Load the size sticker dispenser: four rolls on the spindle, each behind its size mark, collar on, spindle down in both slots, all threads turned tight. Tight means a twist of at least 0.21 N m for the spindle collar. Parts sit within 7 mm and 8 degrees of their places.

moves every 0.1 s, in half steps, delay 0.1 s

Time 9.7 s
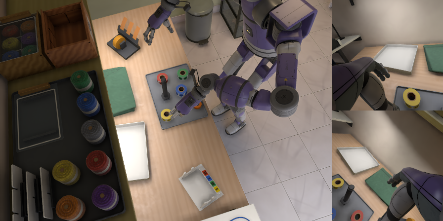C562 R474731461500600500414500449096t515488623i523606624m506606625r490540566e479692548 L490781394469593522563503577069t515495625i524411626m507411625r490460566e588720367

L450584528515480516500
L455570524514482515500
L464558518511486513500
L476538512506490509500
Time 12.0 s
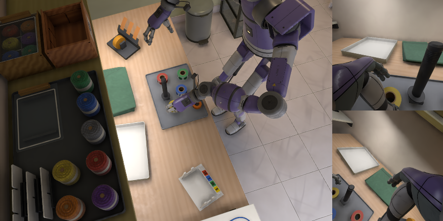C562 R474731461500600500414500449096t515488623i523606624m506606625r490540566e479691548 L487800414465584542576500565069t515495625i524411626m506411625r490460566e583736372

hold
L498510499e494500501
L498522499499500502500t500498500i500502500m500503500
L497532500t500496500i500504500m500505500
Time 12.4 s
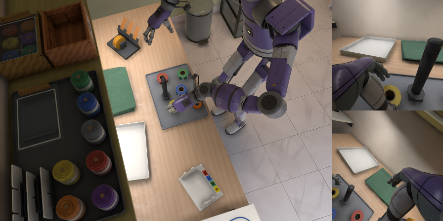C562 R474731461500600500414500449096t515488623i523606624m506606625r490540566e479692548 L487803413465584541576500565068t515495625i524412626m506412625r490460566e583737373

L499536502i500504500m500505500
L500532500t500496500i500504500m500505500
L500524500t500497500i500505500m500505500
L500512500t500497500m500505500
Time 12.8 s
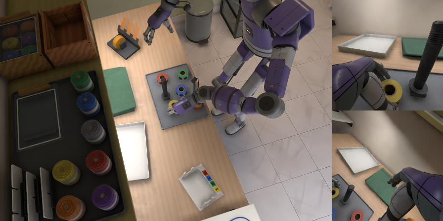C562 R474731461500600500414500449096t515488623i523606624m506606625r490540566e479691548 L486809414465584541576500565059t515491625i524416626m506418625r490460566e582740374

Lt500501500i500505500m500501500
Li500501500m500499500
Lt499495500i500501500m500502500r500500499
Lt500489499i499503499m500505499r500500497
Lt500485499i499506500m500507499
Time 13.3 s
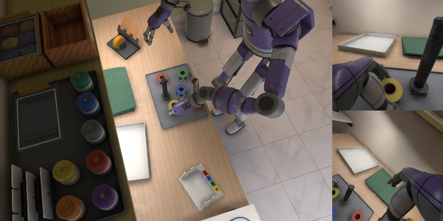C562 R474731461500600500414500449096t515488623i523606624m506606625r490540566e479691548 L486810414464584541576500565056t516490625i524419625m506419625r490460565e582741375

R500502500t500503501i500494501m500497500 L500498500t500487499r500500497
R504512501498498499500t500508501i500489501m500492500 L500486500t500487499i500508500m500508499r500500497
R510528503496494495500t500512501i501486501m500488500 L500470500r500500497
R519550504493488492500t500511500i501490500m500488500 L499444502i499507499r500500497e498464486
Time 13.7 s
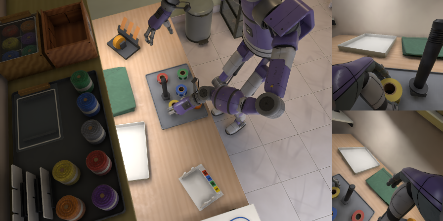C562 R475734461501600499415500448085t515496624i523594626m506598625r490540566e479693549 L487807414465584541576500565054t515489625i524420626m506420626r490460561e583740374

R527572507490484490500t500504500i500496500m500495500 L498422499e499450482
R533588509487482488500t500505500i500498500m500495500 L498404499t501486499r500499497e503444480
R536598509485480487500t500506500i500498500m500498500r500500499 L499396502e503442482
R538604508486476485500t500515500i500494500m500494500r500500498 L495390506e498442486
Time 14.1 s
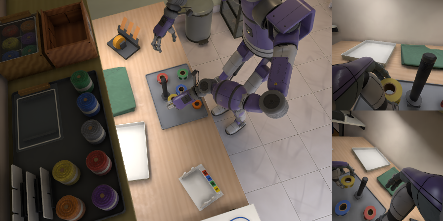C562 R482752462510599491423502437071t515504624i524589626m506591625r490540566e480704557 L486788414464584541576501565054t515489625i524420626m506420626r490459558e583728370

R537602507486476485500t500503500i500499500m500498500r501500500 L489392514r500499498e489444492
R536606509485476484500t500497500i500502500r500500501 L480396527e473450500
R531602508482474484500 L470408540e457458508
R530606507483476485500t500496500 L462440552e440474518
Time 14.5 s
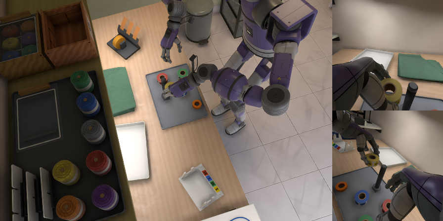C562 R489771463522596484434503425066t515507624i524588626m506588625r490540566e483713563 L483768418464584541576501565054t515489625i524420626m506420626r490458556e581720369

R527604507487482488500 L458476556e433492523
R525600506489484487500 L466496547
R521590505490484490500 L477502531
R515568503492486491500 L489504514
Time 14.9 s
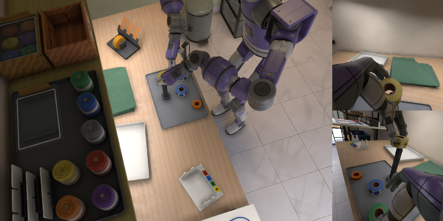C562 R495792465534592480446501416069t515505624i524589626m506588625r490540566e486722566 L476763428465584541576500565054t515489625i524420626m506420626r490458556e568717373

R509544502495492494500
R503520500 L500500500
hold
R500500500
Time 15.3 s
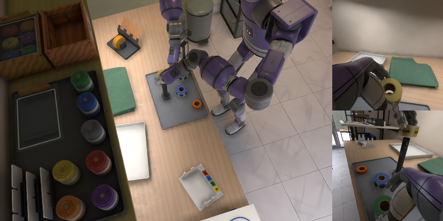C562 R497801465538590479450500413069t515505624i524589626m506588625r490540566e486727565 L475763429464584541576500565054t515489625i524420626m506420626r490458556e566718374

hold
R500502500 L500502500
R500510500 L500508500
R500520500498498499500t500503500i500498500m501497500 L500516500
R500530500t500505500i500496500m501495500 L500520500
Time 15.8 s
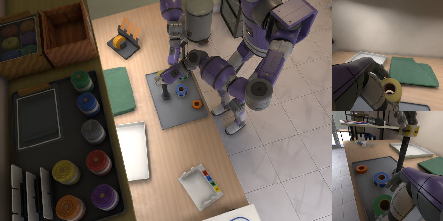C562 R497802465538590478450500413069t515505624i524589626m506588625r490540566e486727565 L475765429464584541576500565054t515489625i524420626m506420626r490458556e566718374

R500536500i500496500m500495500 L500524500
R500530500t500504500i500496500m500495500 L500536500498500499500
R500522500499500502500t500504500i500495500m500495500 L500550500e498524506
R498512499t500504500i500495500m500495500 L500562500e500530507
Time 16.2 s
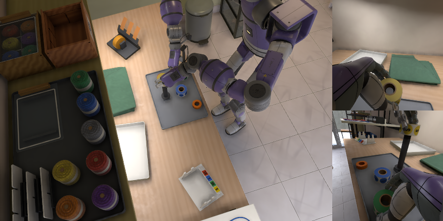C562 R497808465539590478451500413058t515510624i524584626m506582625r490540566e486731563 L475771429465584541576500565054t515489625i524420626m506420626r490458556e566722375

Rt500499500i500495500m500501500 L500572500e500540510
Rt499502500i500499500m500499500 L500576500e502544511
Rt499508500i499498500m500497500r500500499 L500578500e501544513
Rt499513499i499496499m500494499r500500497 L500574500e501542513
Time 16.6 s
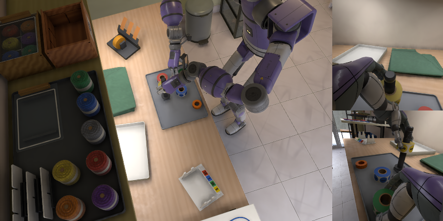C562 R497809464538590478451499413057t516510624i524581626m507581625r490540566e486732563 L475787429465584541576500565054t515489625i524420626m506420626r490458556e566729377

Rt500514499i499494500m500494499 L500572500e502542514
Rt500514498i499493499m500492498r500500497 L500562500e502536514
Rr500500497 L500548500t501489499i500505499m500506498r500499500e502526511
L500530500t500496500i500502500m500502500e500516507
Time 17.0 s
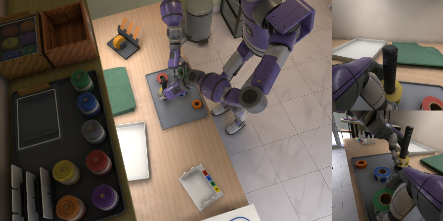C562 R497809464538590478451499413054t516512624i524581625m507580625r490540563e486732563 L475801429465584541576500565054t515489625i524420626m506420626r490458556e566738380

Rr500500497 L501516498t500501500i500499500m500499500r500501500e500508503
L500504500t500501500i500498500m500498500r500501500
Ri500494500r500501497 Lt500502500i500498500m500498500
Lt500502500i500498500m500498500
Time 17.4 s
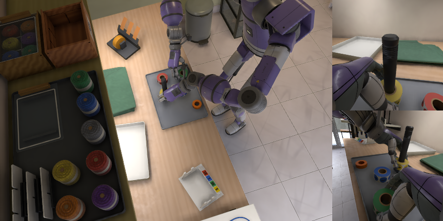C562 R497809465538590478451499413054t516511624i524580625m507580625r490541558e486732563 L475804429465584541576501565059t515492625i524418626m506418626r490458556e566740381

Lt500505500i500494500m500494500r500500502
Rr500501498 Lt500504500i500493500m500493500r500501505
Lt500502500r500501505
R500498500 L501498498r500501506
R500488500m499493499r500501499 L507494490r500501505
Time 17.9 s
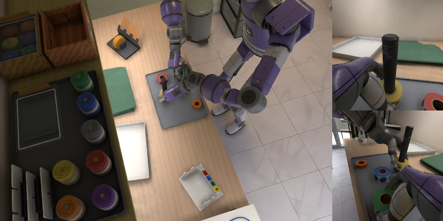C562 R497809465538590478451499413054t516511624i524580625m507580625r490542556e486732563 L475804429465584541576501565069t515496625i524411626m507411626r490459560e566740381

R500470500 L516484482r500500504
R500444500e494462508 L532472474
R498424496 L546462474500498500500r500500501
R490410483 L561462508502490501500
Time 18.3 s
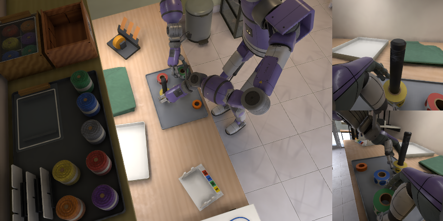C562 R497801465538590478451499413054t515511624i524580625m506580625r490543555e486725565 L480800425465584540576501565070t515496625i524411626m507411626r490460566e573737376

R479406467 L568470545502482501500e520510497
R468410452 L562498561500480500500
R461412442 L549520558500482500500
R459418438 L532534541503486500500
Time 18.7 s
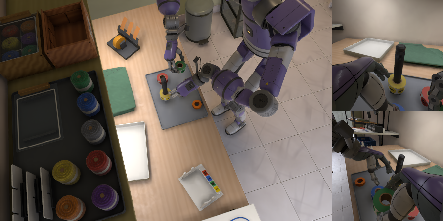C562 R492782457538590478451499413054t515511624i524580625m506580625r490543555e481715559 L493796433459584536568501574070t515496625i524411626m507411626r490460566e575742378

R457420436 L516528522503492500500
R456426435 L508518509
R456440435
R454462431e483482435
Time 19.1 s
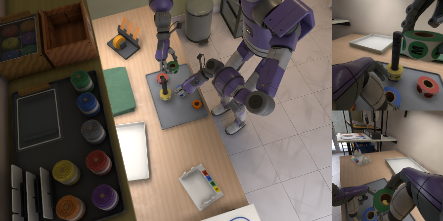C562 R483766444538590478451500413054t515511624i524581625m506580625r490543555e477709548 L496801437458584535564500577070t515496625i524411626m507411626r490460566e575747380

R456486435e485492432
R467502451
R478506469
R488504486
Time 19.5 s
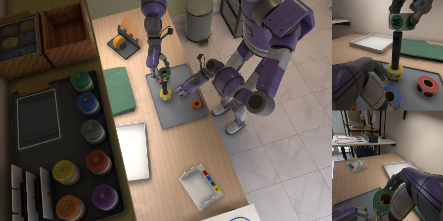C562 R475763431538590478451500413054t515511624i524581625m506580625r490543555e475708537 L496801437458584535564500577070t515496625i524411626m507411626r490460566e575746380

hold
hold
hold
R500508500498500499500 L500510500e495500504
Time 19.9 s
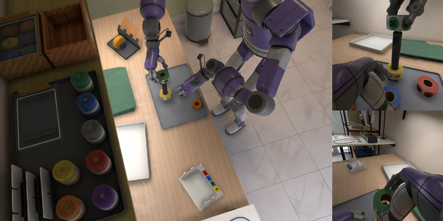C562 R474763430538590478451499413054t515511624i524581625m506580625r490543555e475709536 L496801438458584535564500577070t515496625i524411626m507411626r490460566e575746380

R500516500497500498500 L499522502t500498500i500502500m500503500e495506506
R500520500 L500532503498500499500t500496500i500504500m500505500e498514509
R500524500498500499500 L502538501t500496500i500504500m500505500e500518510
R500536500 L500532500t500496500i500505500m500505500e501514508
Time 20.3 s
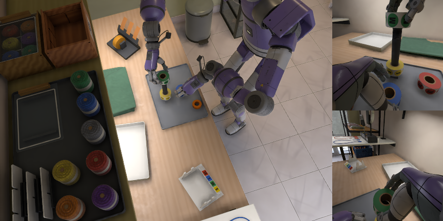C562 R474767430539589477451499413054t515511624i524581625m506580625r490543555e475711536 L496807438458584534564500577063t515492625i524414626m506415626r490460566e575749381

R500550500 L500524500t500496500i500505500m500505500e501510506
R500562500 L500510500t500496500i500505500m500505500
R500574500 Lt500496500i500505500m500501500
R500578500 Lt500498500i500501500m500502500
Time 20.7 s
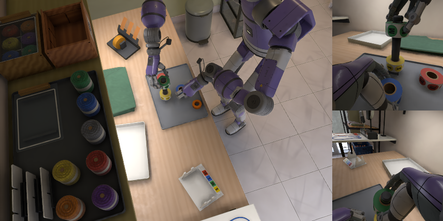C562 R474780430539589476451499413054t515511624i524581625m506580625r490543555e475718535 L496809438458584534564500577056t516490625i524419626m507419626r490460566e575750382

R500576500t501514499i499493499m501493499 L500502500t500493500i499502500m500504499r500500498
R500564500 Lt500487499i499505500m500506499r500500497
R500550500t501510500i499495500m500494499e504520488 L500502500t500486499r500500497
R500534500t500504500i500499500m499498500 Lt500486499i499507499m499507499r500500497
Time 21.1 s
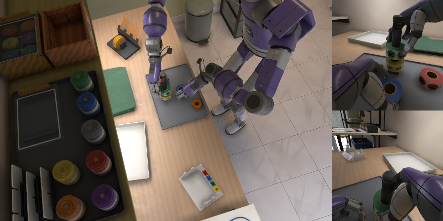C562 R474793430540589476451499413054t515511624i524580625m507580625r490543555e476724533 L496810438458584534564500577055t516489625i524419626m507419625r490460564e575750382

R500518500t500500499i500501500m499501500 Lm499508499r500500497
Rt500499500i500502500m500502500 Lr500500497
R500502500t500499500i500502500m500502500 Lm500507499r500500497
Rt500498500i500502500m500502500
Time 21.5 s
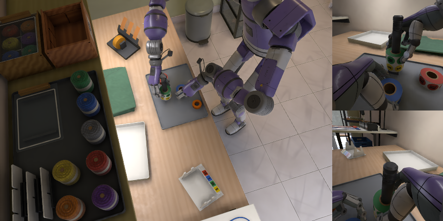C562 R474797430539589476451498413059t515509624i524583625m506582625r490543555e476726531 L496810438458584534564500577054t516489625i523420625m506420625r490460559e575750382

Rt500495500i500505500m500506500r500499502 Lr500499498
Ri500506500m500506500r500499505
Rr500497506
Rr500498506 Lt499486499r500499499
R497498500r500499505 L500500500
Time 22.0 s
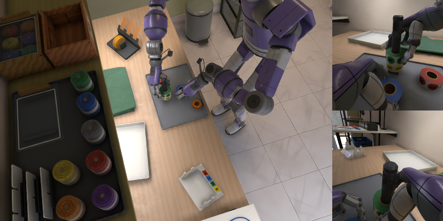C562 R474797430539589476451498413069t515505624i524588625m506588625r490541560e476726531 L496810438458584534564500577054t516489625i523420625m506420625r490459557e575750382

R490492507r500500504 L500490500
R478484513 L500476500i500506500r500499499
R464476528 L498454499
R456476542500502500500 L500436500e493472485
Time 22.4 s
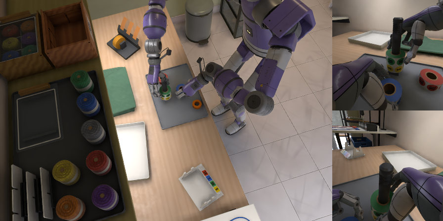C562 R472795431539589476451498413070t515504624i524589625m506589625r490540565e476726533 L496807438458584534564500577054t514489625i523420625m506420625r490458556e575749382

R470492555498514496500 L500420500e489464482
R489512566498528493500 L497406500e486458482
R507528575496534492500 L496402499e485454484
R515530573494532491500 L490402497t502486498e482450487
